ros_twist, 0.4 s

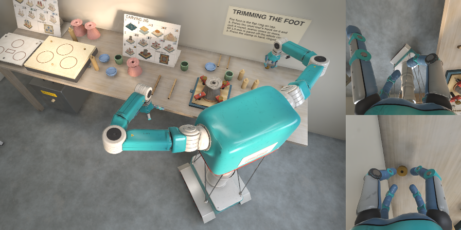R 462 -602 56, 11 -9 -99, -7 99 -10, 44, tips 0 -28 123, 28 0 123, 0 29 123, -28 0 123. L 352 377 174, 0 1 -100, 100 -5 0, 22, tips 0 18 111, 94 0 110, 0 -17 111, -94 0 110. Base. Camera -308 513 1256, 47 -21 -86, -41 -91 0

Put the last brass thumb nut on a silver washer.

right_twist: {linear: {x: 0.013, y: -0.013, z: -0.017}, angular: {x: 0.00, y: 0.00, z: 0.00}}
right_gripper: {position: 0.044}
right_thumb: {thumb_x: 0.000, thumb_y: 0.000, thumb_z: 0.000}
right_index: {index_x: 0.000, index_y: 0.000, index_z: 0.000}
right_middle: {middle_x: 0.000, middle_y: 0.000, middle_z: 0.000}
right_ring: {ring_x: 0.000, ring_y: 0.000, ring_z: 0.000}
left_twist: {linear: {x: 0.000, y: 0.000, z: 0.000}, angular: {x: 0.00, y: 0.00, z: 0.00}}
left_gripper: {position: 0.022}
left_thumb: {thumb_x: 0.000, thumb_y: 0.000, thumb_z: 0.000}
left_index: {index_x: 0.000, index_y: 0.000, index_z: 0.000}
left_middle: {middle_x: 0.000, middle_y: 0.000, middle_z: 0.000}
left_ring: {ring_x: 0.000, ring_y: 0.000, ring_z: 0.000}
cmd_vel: {linear: {x: 0.000, y: 0.000}, angular: {z: 0.000}}
